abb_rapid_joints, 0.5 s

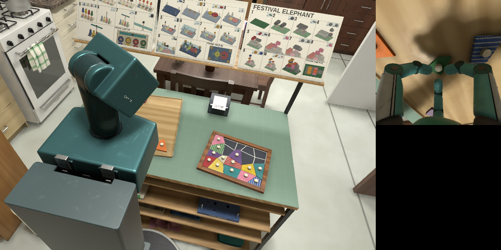R joints -28 60 38 41 -105 84, 541 323 37, 0 0 -100, 67 -74 0, 28, tips 0 -22 137, 19 11 136, -19 11 136. Torso joints 593. Base. Camera -291 -212 965, 70 9 -71, 20 -98 8
MoveAbsJ [-27.9,59.7,38.4,40.5,-105.4,84.3], vmax, fine, tool0;
g_MoveTo 28.1;
Set_thumb [0.0,-22.4,136.6];
Set_index [19.3,11.2,136.5];
Set_middle [-19.3,11.1,136.4];
Set_torso [593.3];
Set_base [0.0,0.0,0.0];

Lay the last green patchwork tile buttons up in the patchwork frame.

MoveAbsJ [-28.2,61.7,29.0,39.0,-99.6,79.6], vmax, fine, tool0;
g_MoveTo 25.3;
Set_thumb [0.0,-18.4,136.6];
Set_index [17.3,10.2,136.5];
Set_middle [-17.3,10.1,136.4];
Set_base [-0.1,0.0,0.0];
